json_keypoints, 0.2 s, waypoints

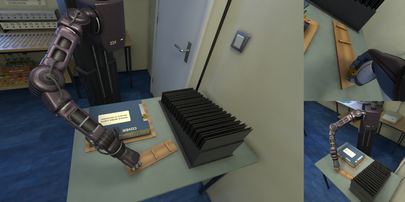R 514 -336 20, 0 0 -100, 93 37 0, 17, tips 13 24 104, 18 52 105, 3 54 106, -11 46 103, -23 48 92. Base. Camera 703 -518 660, -39 61 -70, 81 59 6
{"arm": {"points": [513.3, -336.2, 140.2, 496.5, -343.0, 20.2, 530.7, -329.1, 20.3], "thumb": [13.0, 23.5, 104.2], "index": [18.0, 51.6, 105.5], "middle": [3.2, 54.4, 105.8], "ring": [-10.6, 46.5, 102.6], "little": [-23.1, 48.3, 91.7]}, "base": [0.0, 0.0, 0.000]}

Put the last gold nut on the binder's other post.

{"arm": {"points": [508.5, -327.2, 168.8, 498.4, -331.9, 48.9, 518.7, -322.7, 48.8], "thumb": [13.2, 36.7, 100.5], "index": [17.3, 42.8, 102.6], "middle": [3.9, 48.2, 103.8], "ring": [-10.6, 46.4, 102.6], "little": [-23.1, 48.2, 91.7]}}
